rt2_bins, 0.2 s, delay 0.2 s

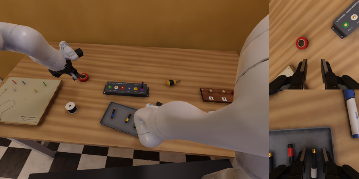R 326 -114 32, 41 -20 -89, -44 -90 0, 27. L 539 249 195, 47 -8 -88, -72 -62 -33, 27. Camera 50 -4 670, 61 -4 -79, -7 -100 0

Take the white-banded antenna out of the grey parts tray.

0 128 128 128 128 128 128 236 128 128 128 128 128 128 175
